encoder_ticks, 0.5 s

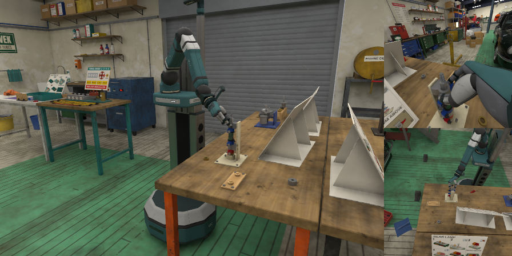R joints -63 41 108 -26 61, 329 603 182, -23 69 -68, 95 32 0, 14, tips 15 26 124, 15 65 125, 7 45 63. Torso joints 686. Base. Camera 1346 1147 471, -77 -58 -26, -60 80 -2
1334,2519,3275,1751,2741,14,15,26,124,15,65,125,7,45,63,686,0,0,2048

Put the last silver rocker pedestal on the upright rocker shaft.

1334,2521,3274,1750,2741,29,15,18,124,15,76,125,7,45,69,686,0,0,2048
